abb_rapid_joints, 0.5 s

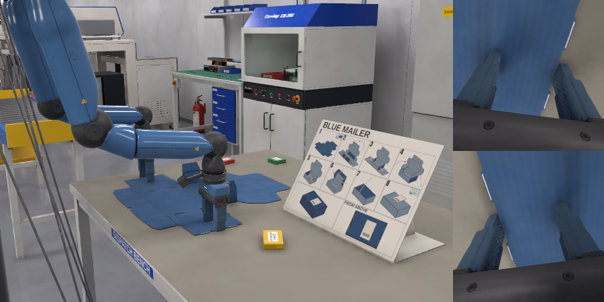R joints 9 6 77 3 -83 -10, 461 -263 814, 0 5 -100, -1 100 5, 60. L joints 7 6 78 3 -84 -8, 460 252 814, 0 -6 -100, 0 100 -6, 61. Torso joints 804. Base. Camera -146 -1398 1342, 48 84 -24, 87 -50 -1
T_ROB_R: MoveAbsJ [8.9,5.9,77.3,3.0,-83.4,-9.6], vmax, fine, tool0;
T_ROB_R: g_MoveTo 60.1;
T_ROB_L: MoveAbsJ [7.3,5.5,77.8,3.2,-83.6,-7.5], vmax, fine, tool0;
T_ROB_L: g_MoveTo 61.4;
Set_torso [804.2];
Set_base [0.0,0.0,0.0];

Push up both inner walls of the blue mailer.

T_ROB_R: MoveAbsJ [3.7,4.7,81.6,-3.9,-86.0,-3.7], vmax, fine, tool0;
T_ROB_R: g_MoveTo 59.5;
T_ROB_L: MoveAbsJ [2.0,4.3,82.1,-3.8,-86.2,-1.6], vmax, fine, tool0;
T_ROB_L: g_MoveTo 60.4;
Set_base [-0.1,0.0,0.0];
